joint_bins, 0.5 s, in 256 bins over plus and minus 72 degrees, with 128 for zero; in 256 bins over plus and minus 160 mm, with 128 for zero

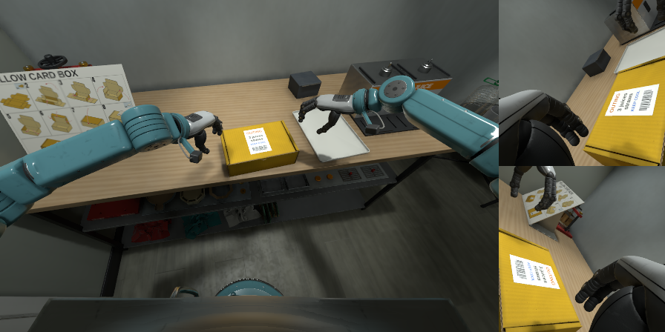R joints 72 47 -69 76 115 -44 -53, 608 -198 920, 16 29 -94, 48 81 33, 54, tips 15 11 124, 21 80 125, 4 80 125. L joints 63 44 -66 118 31 -63 48, 529 110 926, 21 -10 -97, -88 41 -23, 52, tips 15 -14 124, 21 -81 125, 4 -80 125. Torso joints 285. Base. Head 0 54. Camera 150 0 1329, 58 0 -81, 0 -100 0

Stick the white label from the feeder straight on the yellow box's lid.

133 132 124 132 118 129 143 139 128 129 128 128 128 128 128 128 128 126 137 130 133 130 134 126 139 128 128 128 128 128 128 128 128 128 128 128 128 128 128 128
